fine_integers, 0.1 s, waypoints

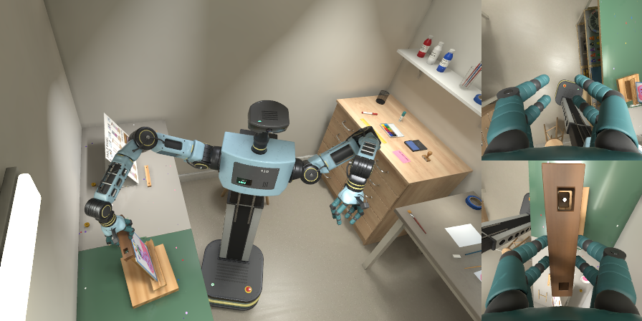R 410 -496 414, -14 21 -97, 51 -82 -25, 33, tips 19 -23 130, 19 26 131, -19 25 131, -19 -24 130. L 340 336 646, 31 0 -95, 26 -96 9, 36, tips 19 26 131, 19 -26 131, -19 -26 131, -19 26 131. Base. Camera 1074 -96 1589, -71 2 -70, -9 99 12
40991,-49628,41383,-27846,-8028,1112,3292,1853,-2342,13021,1857,2570,13092,-1857,2516,13099,-1857,-2407,13038,33966,33556,64595,30304,4156,4782,3556,1868,2608,13082,1857,-2568,13052,-1857,-2568,13147,-1857,2558,13128,0,0,0

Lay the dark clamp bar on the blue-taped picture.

40972,-49429,40783,-27853,-7849,1043,1843,1824,272,11915,1857,-1682,10712,-1857,-1585,10801,-1857,1544,10861,33950,33588,64588,30221,4106,4827,3627,1867,2631,13071,1857,-2680,13052,-1857,-2563,13151,-1857,2631,13036,-12,-3,1
